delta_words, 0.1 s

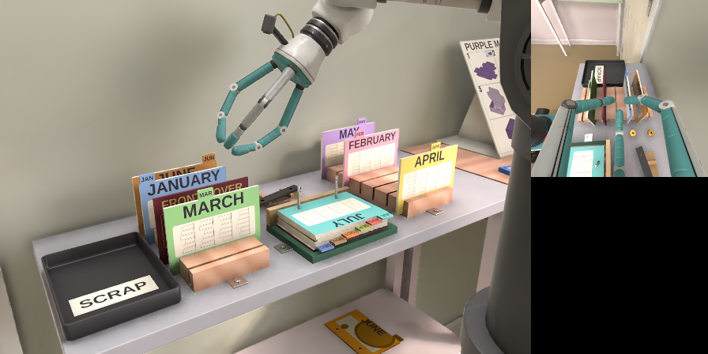R -60 203 701, -66 69 -30, -10 31 94, 21, tips 0 -17 200, 14 8 199, -15 8 200. Base. Camera 1144, -1 35 94, 100 2 0

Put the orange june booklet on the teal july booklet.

R left 26 down 1 away 11 tipaway 7 ccw 7 tipright 7 open 1t500500500i500500500m500500500 B500500500
